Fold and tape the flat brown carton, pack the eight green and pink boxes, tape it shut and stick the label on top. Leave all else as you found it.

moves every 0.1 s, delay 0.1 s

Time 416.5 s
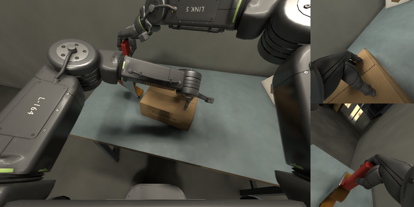C550 R474555362478597514411475537016t511524604i519552605m505553605r491536547l482535543e563514302 L541599338501600503460503408081t512510603i517414605m504410605r489410603l477412585e458537310 E500550

hold
Lm499504502
R500498500 Lt501499500
hold
Lt502498500
hold
Lt502497501
Lt502496501m500505502
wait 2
Lm499506502
hold
Lt502497501
hold
Lm499507502
Rt504537481
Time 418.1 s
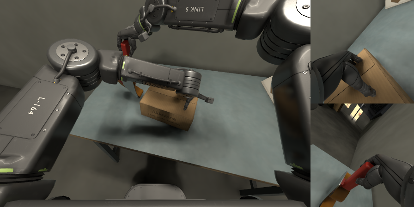C550 R474555362478597514411474537016t511524604i519552605m505553605r491536547l482535543e563514303 L541599338501600503460503409081t513510603i517414605m503410605r489410603l477412585e458537310 E500550

hold
hold
hold
Lm500507501
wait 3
Lm499508502
hold
hold
Rt505537481
hold
hold
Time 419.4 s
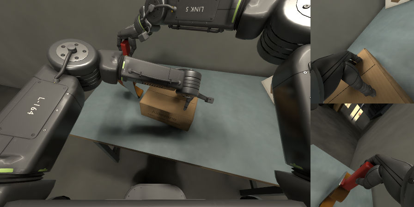C550 R474555362478597514411474537016t512524604i519552605m505553605r491536547l482535543e563514302 L541599338501600503460503409081t513510603i517413605m503410605r489410603l477412585e458537310 E500550

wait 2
Lm499509502
Lm499509503
hold
R501499499
R507499497500500499500 L500509499t503497500
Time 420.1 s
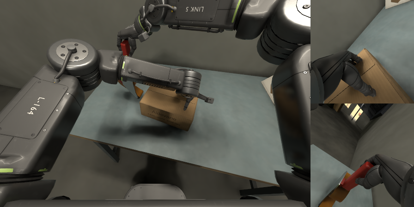C550 R474555362478597514411474537016t512524604i519552605m505553605r491536547l482535543e563514303 L541599338501600503460503409081t513510603i517413605m503409605r489410603l477412585e458537310 E500550

R515500494500500498500 L500508499m499510502
R522500492499501496500
R525501490498501495500 Lt503496501
R521499491496501492500
R515498493494501488500
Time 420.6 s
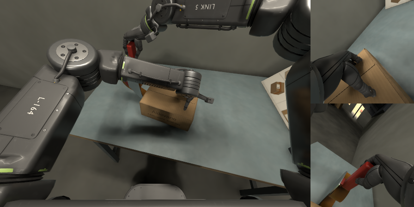C550 R482555359483598513410480538016t512524604i519552605m505553605r491536547l482535543e567512300 L541599338501600503459503409081t513511602i517412605m503410605r489410603l477412585e458537310 E500550

R509496496493501484500 Lm500510502
R507496496492502481500
R508496496492502481500t505539479i498481492m499483492
R508496496492502481500
R507496496493502484500i498483493m499484493
